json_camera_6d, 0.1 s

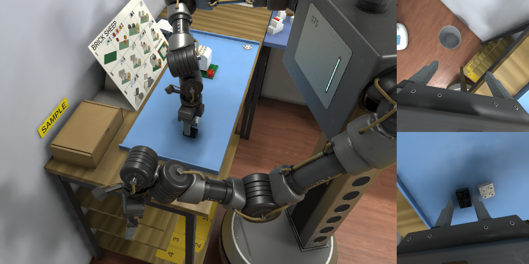R -29 -19 1190, -3 66 75, 34 -70 63, 45. L -188 219 889, -27 68 68, -19 -73 65, 110. Base. Camera 927, 3 -67 -75
{"right": {"position": [-0.029, -0.019, 1.190], "rotation": [-0.939, -0.273, 0.207, 0.342, -0.696, 0.632], "gripper": 0.045}, "left": {"position": [-0.188, 0.219, 0.889], "rotation": [-0.944, -0.049, -0.326, -0.188, -0.733, 0.654], "gripper": 0.110}, "base": [0.000, 0.000, 0.000]}

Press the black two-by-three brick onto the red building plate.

{"right": {"position": [-0.028, -0.012, 1.200], "rotation": [-0.942, -0.267, 0.202, 0.334, -0.698, 0.633], "gripper": 0.045}, "left": {"position": [-0.188, 0.219, 0.889], "rotation": [-0.944, -0.049, -0.326, -0.188, -0.733, 0.654], "gripper": 0.110}, "base": [0.000, 0.000, 0.000]}
